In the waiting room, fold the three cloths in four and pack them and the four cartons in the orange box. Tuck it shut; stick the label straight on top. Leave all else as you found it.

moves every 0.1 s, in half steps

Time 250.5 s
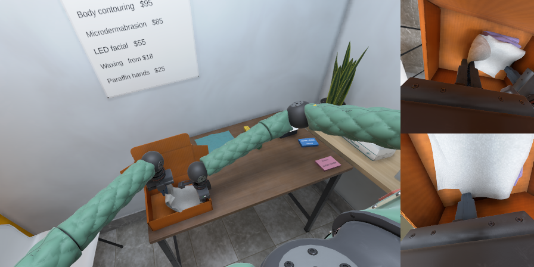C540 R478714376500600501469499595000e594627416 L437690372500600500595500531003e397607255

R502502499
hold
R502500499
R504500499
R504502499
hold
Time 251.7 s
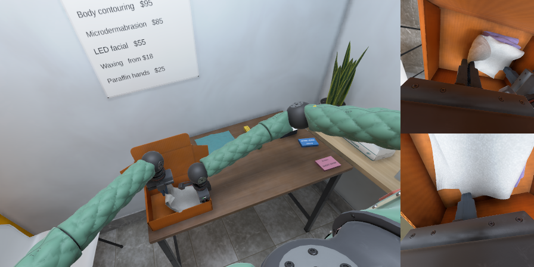C540 R478715375500600501469499595000e594628416 L437690372500600500595500531003e397607255

R504500488
R502500489
hold
hold
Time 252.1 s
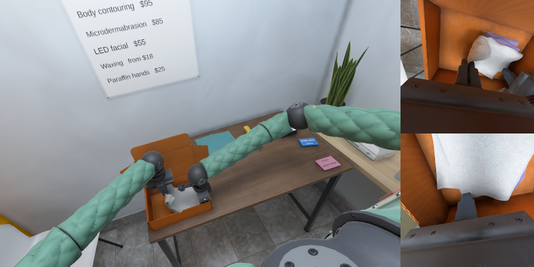C540 R478715373500600501469499595000e593628415 L437690372500600500595500531003e397607255

hold
R502484499
R502468499
R502444499498500501500
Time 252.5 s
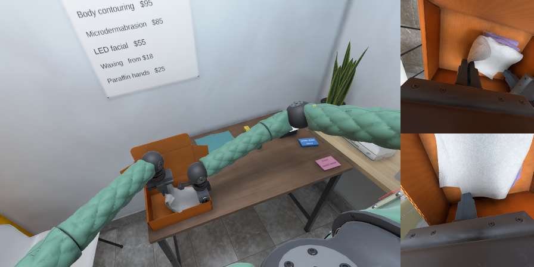C540 R478711373500600501469499595000e593627416 L437690372500600500595500531003e397607255

R502426499
R505406502e497456516
R510398505e500450519
R516412509500504500500e506460517
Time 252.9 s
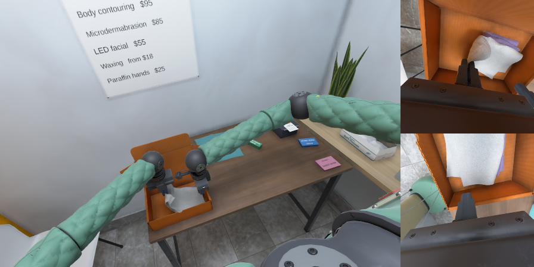C540 R479692374500600500469500595000e595618420 L437690372500600500595500531003e397607255

R521436512500506500500e513474514
R531456523500512500500
R541472532499518498510
R552482546499522498507
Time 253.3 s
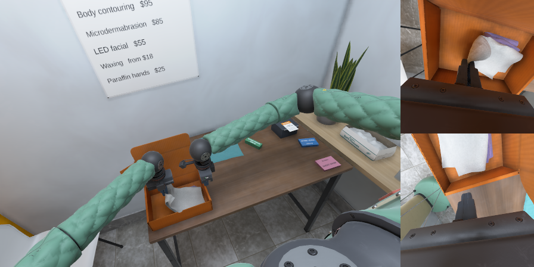C540 R486685379500600500479500598000e602613424 L437690372500600500595500531003e397607255

R559482554500520500500
R568484563500520500500e573492521
R575484571500522500504e582488522
R579486576500520500500e585490519
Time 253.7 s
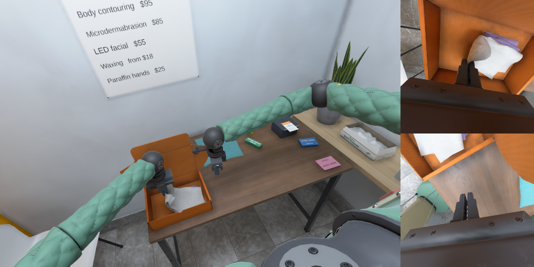C540 R500682393500600500494500600004e618611428 L437690372500600500595500531003e397607255

R581488582500520500505e588492516
R579490583500520500500e584492511
R578492585500522500500e581490508
R573494583500522500500
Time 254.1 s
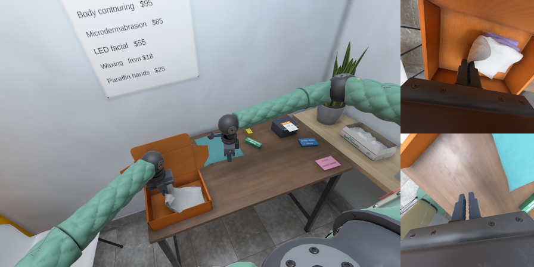C540 R516680410500600500509500600008e638608431 L437690372500600500595500531003e397607255

R568494580500520500503
R560496576500522500500
R553496573500524500503
R546498571500528500500e535496498
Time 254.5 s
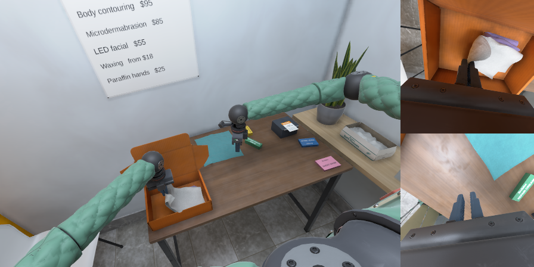C540 R528680426500600499525501597014e652607431 L437690372500600500595500531003e397607255

R541498570502530499503
R541498568502532499500
R539498569500532500503
R537498570500530500500
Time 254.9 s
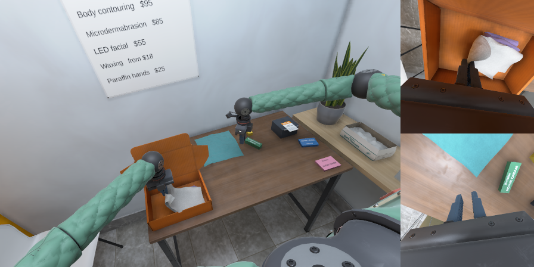C540 R536680441500600500547501588020e661606430 L437690372500600500595500531003e397607255

R536498572500530500504
R534498573500532500500e508498499
R532500574500532500503e504496501
R528498575502532499500
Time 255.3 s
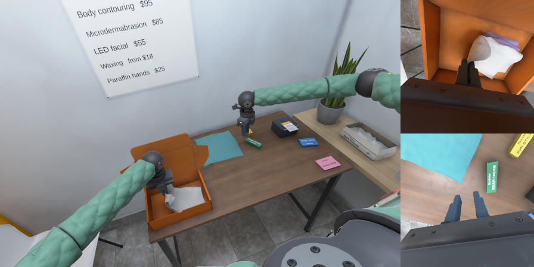C540 R543681456500600499565501576027e665605430 L437690372500600500595500531003e397607255

R529500577502532499503
R524500576500530500500
R524502576500530500503
R522502575500532500500
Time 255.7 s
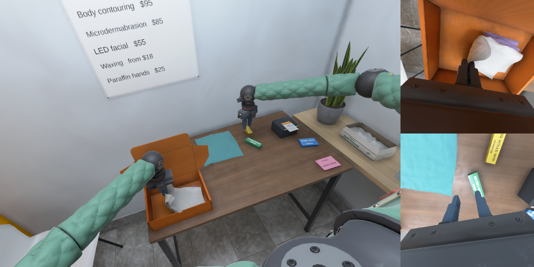C540 R547681472500600499581500559033e666606429 L437690372500600500595500531003e397607255

R520502576502532499503
R516504577503532501500e466502505
R512504576503530501503
R511504575500528500500
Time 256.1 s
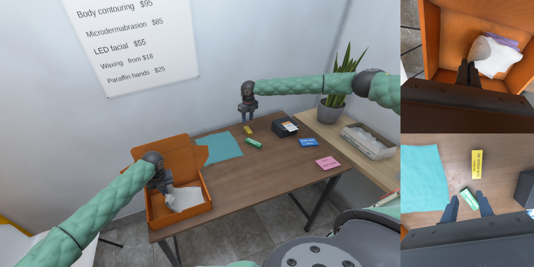C540 R550682487500600500591500542039e663605430 L437690372500600500595500531003e397607255

R506504568500526500500
R506504553500522500500
R504502535503516501500
R504500518
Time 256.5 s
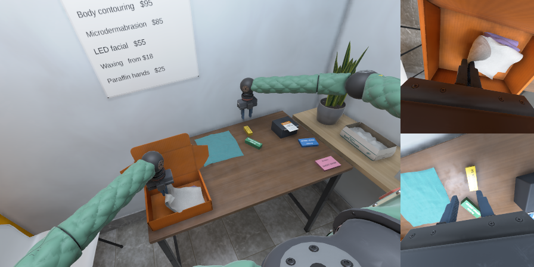C540 R551684499500600500597500526039e657607431 L437690372500600500595500531003e397607255

hold
R502496499500500500500
hold
hold
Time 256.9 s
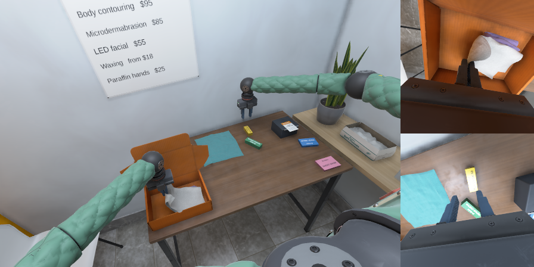C540 R551684499500600500597500526039e657607431 L437690372500600500595500531003e397607255

hold
hold
L510486499
L518474502
L527458505
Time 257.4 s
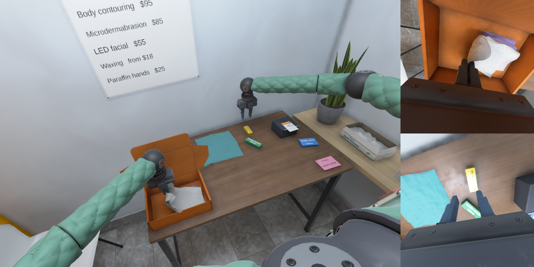C540 R551684499500600500597500526039e657607431 L438687373500600500595500531003e397607255

L537446508
L543438508
L546436511
L551436512
